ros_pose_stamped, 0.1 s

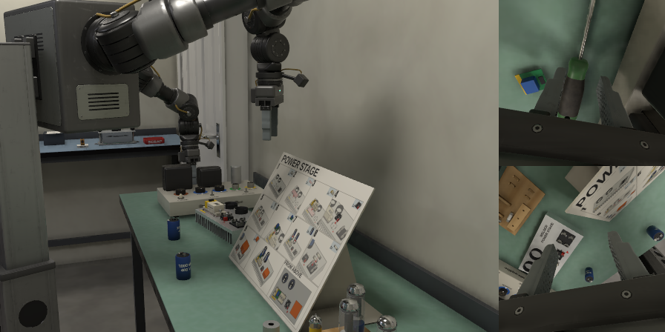R 439 -267 313, 1 0 -100, -82 -57 -1, 60. L 623 369 53, -6 -16 -98, -35 -92 17, 38. Base. Camera -441 -1248 490, 63 76 -19, 77 -64 -1
right_pose: {position: {x: 0.4393, y: -0.2672, z: 0.3126}, orientation: {x: -0.887, y: 0.461, z: -0.002, w: 0.003}}
right_gripper: {position: 0.0603}
left_pose: {position: {x: 0.6226, y: 0.3687, z: 0.0527}, orientation: {x: 0.979, y: -0.183, z: -0.015, w: 0.086}}
left_gripper: {position: 0.0378}
base: {forward: 0.0000, left: 0.0000, turn_left: 0.000}

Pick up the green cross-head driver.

right_pose: {position: {x: 0.4396, y: -0.2672, z: 0.3126}, orientation: {x: -0.887, y: 0.461, z: -0.002, w: 0.003}}
left_pose: {position: {x: 0.6231, y: 0.3686, z: 0.0302}, orientation: {x: 0.979, y: -0.182, z: -0.014, w: 0.085}}
base: {forward: -0.0001, left: 0.0000, turn_left: 0.000}
